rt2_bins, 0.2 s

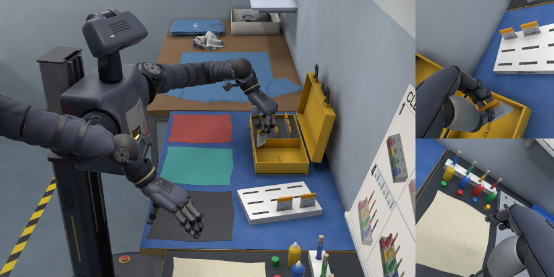R 367 -395 211, 0 0 -100, 100 0 0, 96, tips 15 -12 123, 21 106 124, 4 106 125, -13 107 122, -28 104 102. L 482 220 158, 0 -1 -100, -91 42 -1, 2, tips 15 -38 125, 24 -55 125, 6 -55 126, -10 -42 56, -22 -41 51. Base. Camera 681 -1268 946, -22 85 -48, 97 25 -1

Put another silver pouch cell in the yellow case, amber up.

0 128 128 128 128 128 128 0 128 128 128 128 128 128 128 128 128 128 128 128 128 128 128 123 159 127 129 128 145 255 128 128 128 128 128 128 128 128 128 128 128 128 128 128 128 128 128 128
